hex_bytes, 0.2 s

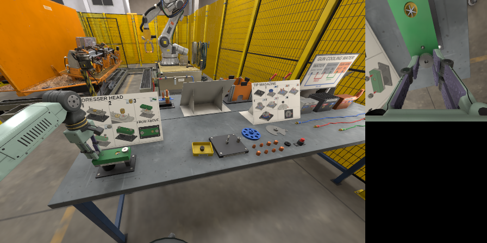R -386 417 362, 0 100 0, -8 0 -100, 25. Base. Camera 535, 0 57 82, 100 0 0

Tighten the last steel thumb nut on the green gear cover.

803804802801804DB6D6E800800800
